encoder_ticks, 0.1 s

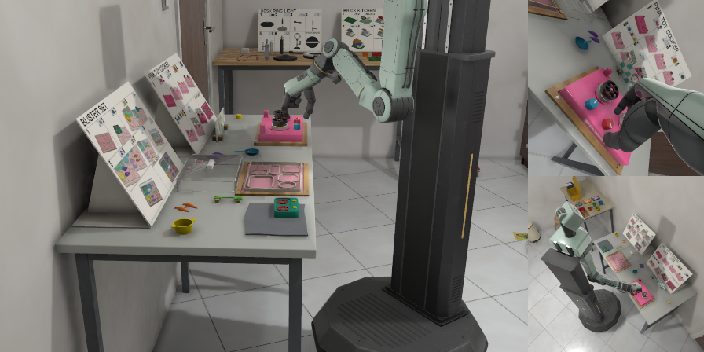R joints 97 -3 119 29 -88 -70, 125 -431 74, -13 -25 -96, 90 -44 -1, 28, tips 20 23 148, 20 88 150, 8 52 89, -13 48 79. Torso joints 679. Base. Camera 1319 1229 601, -50 -79 -35, -84 54 -1
3156,2013,3403,2383,1042,1251,28,20,23,148,20,88,150,8,52,89,-13,48,79,679,0,0,2048

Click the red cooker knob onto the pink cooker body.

3121,1975,3439,2310,1118,1338,28,20,24,148,20,88,149,8,52,89,-13,49,79,679,0,0,2048
